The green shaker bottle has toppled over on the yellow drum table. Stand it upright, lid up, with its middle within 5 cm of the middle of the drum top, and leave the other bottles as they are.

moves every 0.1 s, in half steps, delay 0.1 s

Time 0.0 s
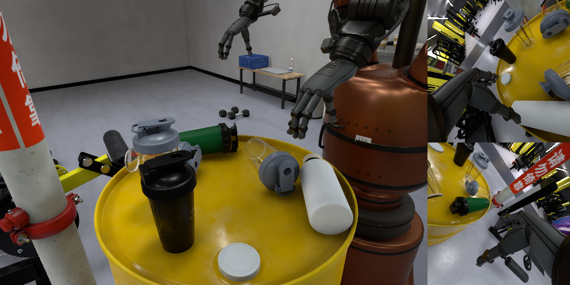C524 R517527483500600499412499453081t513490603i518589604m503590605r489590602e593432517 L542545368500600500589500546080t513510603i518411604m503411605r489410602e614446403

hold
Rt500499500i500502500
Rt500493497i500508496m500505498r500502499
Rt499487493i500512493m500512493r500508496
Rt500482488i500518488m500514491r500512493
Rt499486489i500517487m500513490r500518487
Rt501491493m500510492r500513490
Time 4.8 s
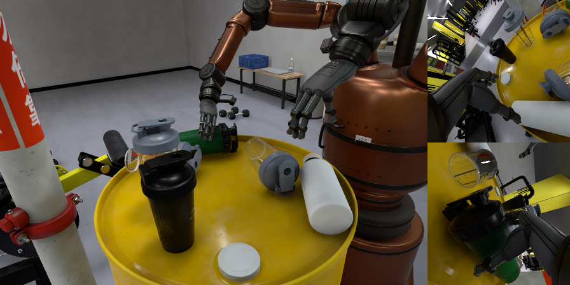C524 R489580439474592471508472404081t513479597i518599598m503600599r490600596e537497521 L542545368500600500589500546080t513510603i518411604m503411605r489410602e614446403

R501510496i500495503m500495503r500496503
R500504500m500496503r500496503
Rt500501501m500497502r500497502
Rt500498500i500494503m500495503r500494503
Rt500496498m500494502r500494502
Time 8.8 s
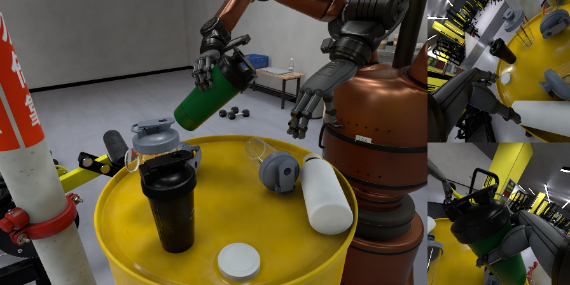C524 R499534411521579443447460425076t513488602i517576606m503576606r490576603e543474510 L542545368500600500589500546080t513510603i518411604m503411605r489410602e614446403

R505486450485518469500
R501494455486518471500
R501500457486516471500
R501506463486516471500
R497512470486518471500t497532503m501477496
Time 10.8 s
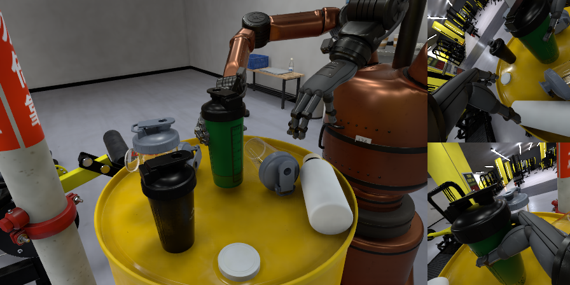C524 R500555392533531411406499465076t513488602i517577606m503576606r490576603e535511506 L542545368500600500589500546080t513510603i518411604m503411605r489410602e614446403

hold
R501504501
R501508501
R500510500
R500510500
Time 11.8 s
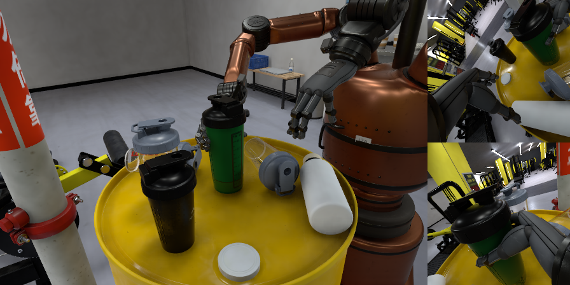C524 R500559392532531411406498465076t513488602i517577606m503576606r490576603e535514505 L542545368500600500589500546080t513510603i518411604m503411605r489410602e614446403

R501508499
R503506500
R501508501
R500498500
hold
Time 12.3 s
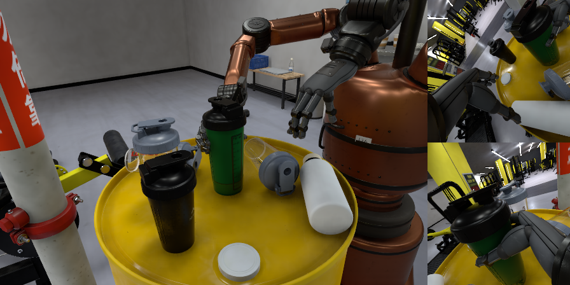C524 R500561392532531410406497465076t514488602i518577606m503576606r490576603e535516505 L542545368500600500589500546080t513510603i518411604m503411605r489410602e614446403

hold
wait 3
Rt498518503i500489500m501488499r500496500
Rt500502500i500499500m500499500r500499500
Rt500498499i500502500m500502500r500502500
Rt500495498i500503501m500503500r500504500
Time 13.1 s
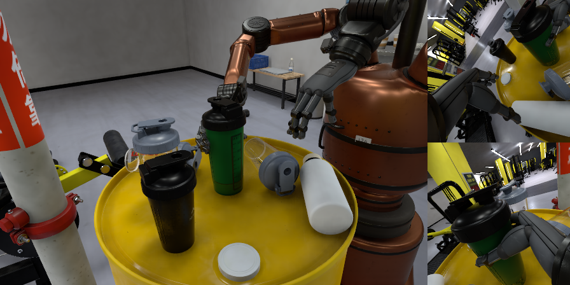C524 R500561392532531411406498465077t514488602i517578606m503577606r489577603e535515505 L542545368500600500589500546080t513510603i518411604m503411605r489410602e614446403

Rt500493497i500510499m500511500r500512500
Rt499493496i500513497m500516498r500515498
Rm500512497
Ri500504498r500505498
R499498507t498492494i500509494m500510493r500509494
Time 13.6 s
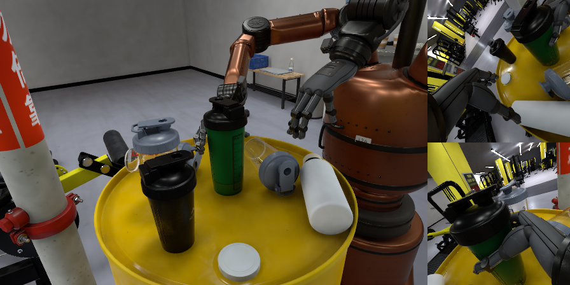C524 R500560392532531411406498465081t513479598i518591604m503592605r489591601e535515505 L542545368500600500589500546080t513510603i518411604m503411605r489410602e614446403

R495492517t499489488i500509494m500510493
R489482533t500492492i500511493r500508495
R482472549t501499499i500507495r500505497
R477464560t500505505i500506495
R473458570t500506506i500504496
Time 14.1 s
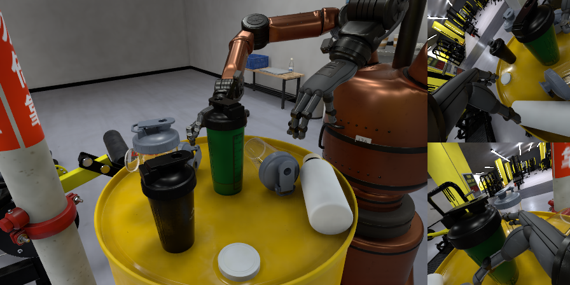C524 R497557398532531411406498465081t513470589i517598600m503602597r489601595e535512511 L542545368500600500589500546080t513510603i518411604m503411605r489410602e614446403

R475452575i501504496
R475444575i501503497
R476444570t500501501i501503497
R480448557i500503497
R482456546i500503497
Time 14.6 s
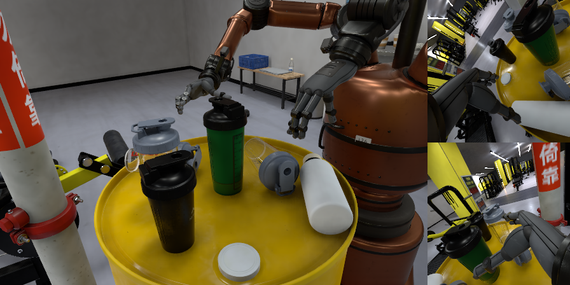C524 R490544418532531411406498465081t513476595i518600599m503603597r489603594e538495522 L542545368500600500589500546080t513510603i518411604m503411605r489410602e614446403

R487466532i500503497
R492476520i500503497
Ri500503497
Ri500503497
Ri500502497
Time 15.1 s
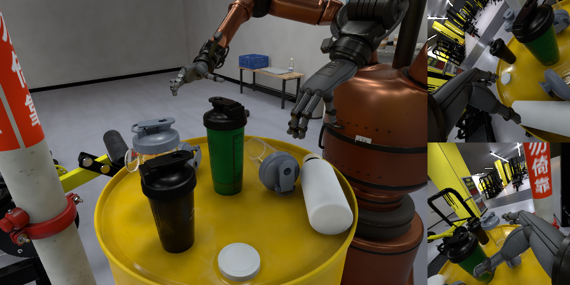C524 R487536426532531411406498465081t513476596i517600599m503603597r489603594e541487525 L542545368500600500589500546080t513510603i518411604m503411605r489410602e614446403

hold
hold
hold
hold
hold
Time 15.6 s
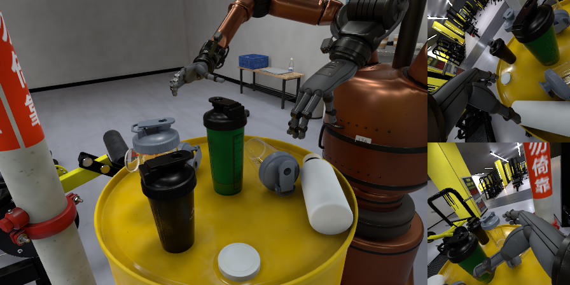C524 R487536426533531411406498465081t513476596i518602596m503603597r489603594e541487525 L542545368500600500589500546080t513510603i518411604m503411605r489410602e614446403

hold
hold
hold
hold
hold
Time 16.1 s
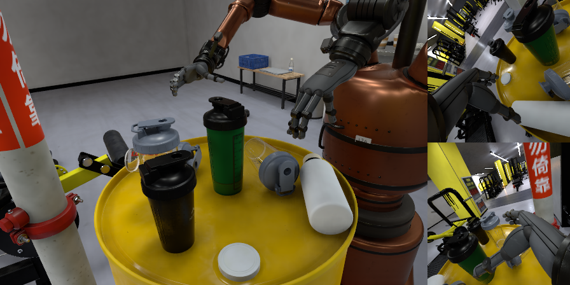C524 R487536426533531411406498465081t513476596i518602596m503603597r489603594e541487525 L542545368500600500589500546080t513510603i518411604m503411605r489410602e614446403

hold
hold
hold
hold
hold
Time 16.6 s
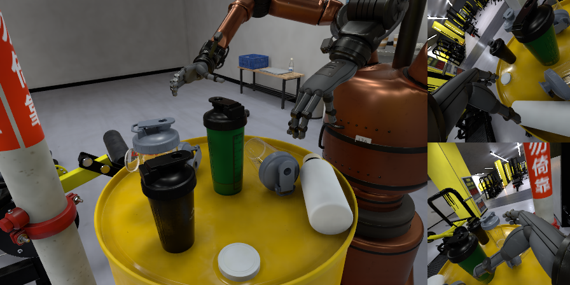C524 R487536426533531411406498465081t513476596i518602596m503603597r489603594e541487525 L542545368500600500589500546080t513510603i518411604m503411605r489410602e614446403

done
